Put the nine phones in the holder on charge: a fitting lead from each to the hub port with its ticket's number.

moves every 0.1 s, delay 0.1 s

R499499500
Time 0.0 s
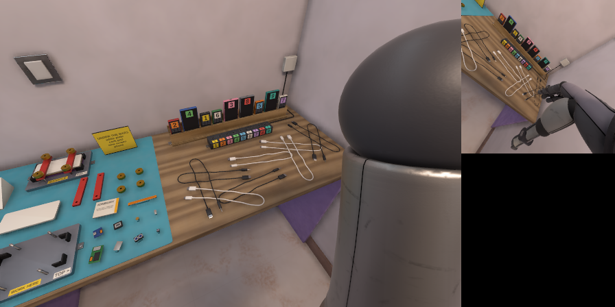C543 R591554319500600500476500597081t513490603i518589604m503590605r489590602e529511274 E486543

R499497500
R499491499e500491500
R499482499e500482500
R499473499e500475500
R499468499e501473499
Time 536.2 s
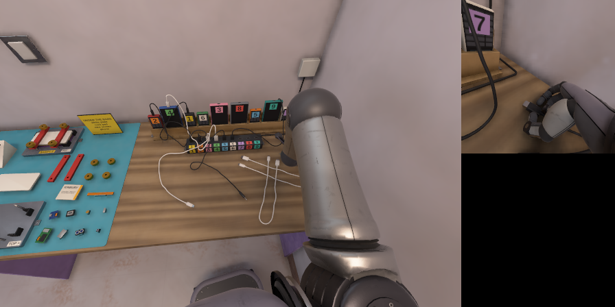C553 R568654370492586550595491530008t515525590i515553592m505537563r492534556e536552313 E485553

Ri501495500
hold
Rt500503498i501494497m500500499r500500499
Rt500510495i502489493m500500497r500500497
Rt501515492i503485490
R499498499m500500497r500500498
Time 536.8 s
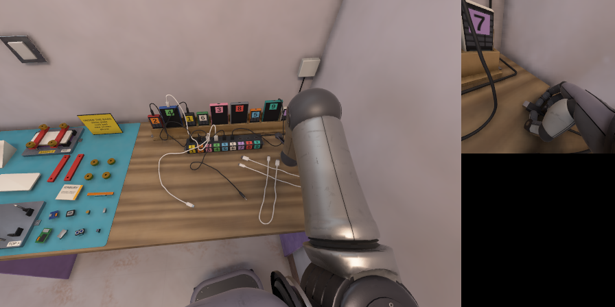C553 R568654370492586550595491530005t516526590i516550592m505537561r492534554e536552313 E485553

R499494499t501517492i503484490m500500497r500500498
R499487499t501516492i503485491r500500498
R499480499t500511495i502489494m500500497r500500498
R499480499t500508496i501492496r500500498
R500487499m500500498r500500498
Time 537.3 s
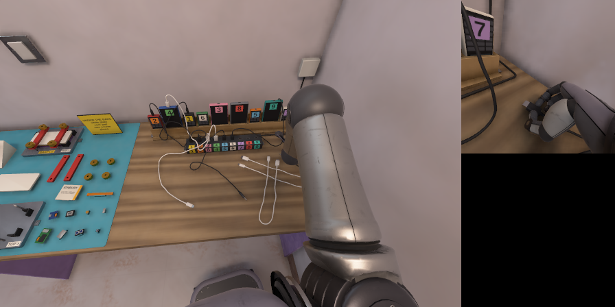C553 R568649370492586550595491530005t515526590i515550592m505537556r492534551e535547311 E485553

R500494499m500500498r500501498
Rm500500498r500501498
hold
hold
R493488496499496498500m500501499r500501499
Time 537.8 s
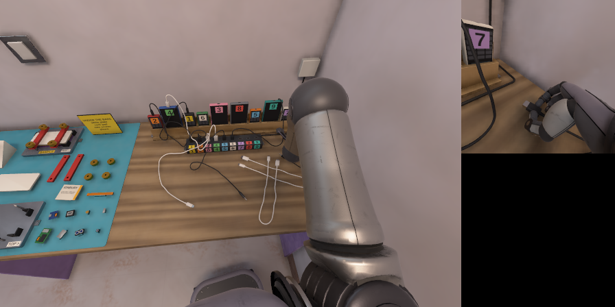C553 R568647370492586550595491530005t515526590i515550592m505537554r492535548e535546311 E485553

R487479493496490495500
R480475492491477488500
R476478492487465483500
R474484494486456481500
R473488495487452482500
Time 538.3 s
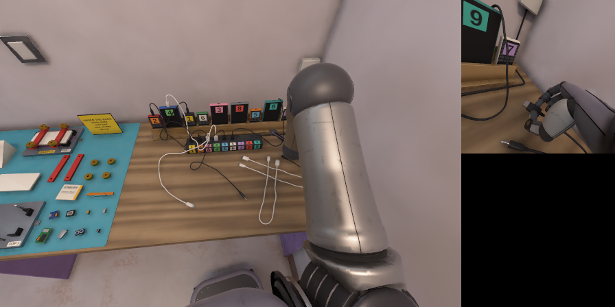C553 R560639367493594535574482564005t515526590i515550592m505538553r492536547e532537307 E485553

R473491496489450484500
R471493496491448486500t501510495i502490494
R471494496495447489500t501512494i503489493
R470495495498447491500t501513493i503487492
R470496496503449493500t501515492i501486491
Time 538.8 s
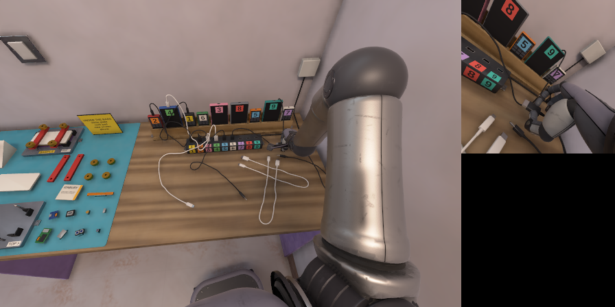C553 R547637365493598517503483598005t515526590i519550592m505538553r492536547e548531303 E485553

R470496496507450495500t502517491i499484490e555511489
R469496496512452496500t503517490e549517491
R469496496517453496500
R468497496524455494500i503484489
R466498496530457493500
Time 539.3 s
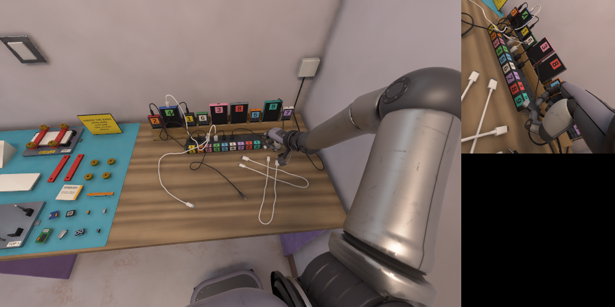C553 R535636364487596527441471575005t515526590i516550592m505538553r492536547e564536300 E485553

R465498496535461490500
R466498497538465487500
R468499500540471483500
R469501503542475479500
R471503507541479476500e484513512
